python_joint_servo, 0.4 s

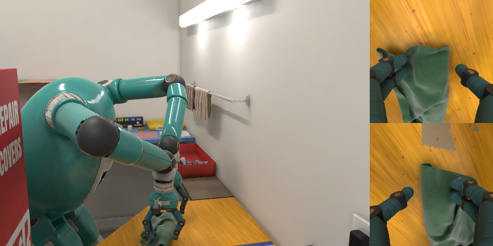R joints 78 83 -81 128 -108 66 76, 365 -280 736, -1 0 -100, -99 15 1, 54, tips 0 -36 145, 12 35 146, -12 35 146. L joints 127 13 -115 93 -77 48 91, 371 -97 738, 0 0 -100, 99 -15 -1, 73, tips 0 46 146, 12 -44 147, -12 -44 147. Torso joints 412. Base. Camera 450 -1302 1276, -2 98 -18, 100 2 0
right.servo_j([1.362, 1.457, -1.419, 2.234, -1.887, 1.153, 1.327])
right.gripper.move(0.054)
right.move_thumb(0.000, -0.036, 0.145)
right.move_index(0.012, 0.035, 0.146)
right.move_middle(-0.012, 0.035, 0.146)
left.servo_j([2.218, 0.219, -2.010, 1.631, -1.350, 0.837, 1.580])
left.gripper.move(0.073)
left.move_thumb(0.000, 0.046, 0.146)
left.move_index(0.012, -0.044, 0.147)
left.move_middle(-0.012, -0.044, 0.147)
torso.move(0.412)
base.move(0.000, 0.000, 0.000)

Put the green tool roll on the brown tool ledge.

right.servo_j([1.335, 1.451, -1.425, 2.233, -1.924, 1.127, 1.338])
left.servo_j([2.198, 0.203, -2.022, 1.612, -1.364, 0.826, 1.584])
left.move_index(0.012, -0.045, 0.147)
